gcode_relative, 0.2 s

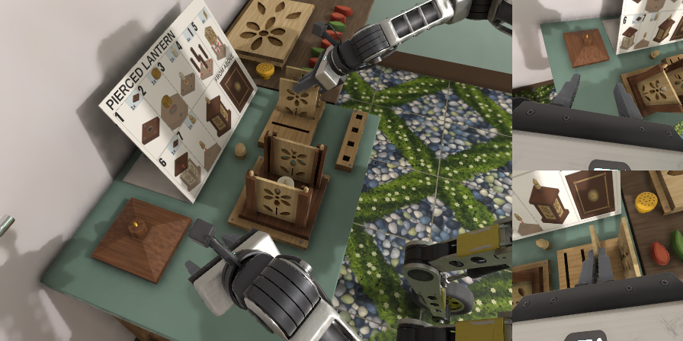R 588 -256 120, 67 -3 -74, -5 -100 0, 5. L 602 258 209, 62 -37 -70, -51 -86 0, 58. Base. Camera 451 463 746, 20 -56 -80, -95 -31 -2

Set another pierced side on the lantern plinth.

T1 G91 G1 X0.0 Y-0.2 Z5.4 A0.0 B0.0 C0.0 S0.2
